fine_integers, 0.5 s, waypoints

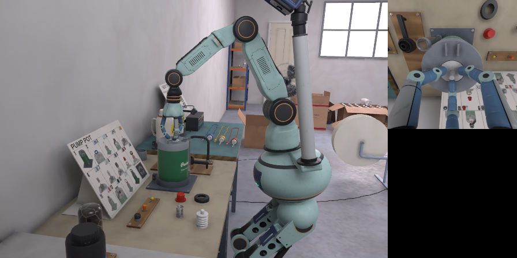R 425 44 218, 1 0 -100, 64 76 0, 26, tips 0 -21 146, 18 10 146, -18 10 147. Base. Camera 318 1403 582, 1 -97 -24, -100 -2 2
42457,4418,21766,10764,29456,11,2574,0,-2115,14641,1777,1017,14609,-1822,1043,14657,0,0,0

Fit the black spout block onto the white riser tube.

41310,1183,27363,10641,28224,757,7012,0,-4283,14641,3729,2155,14608,-3755,2183,14656,14,7,2
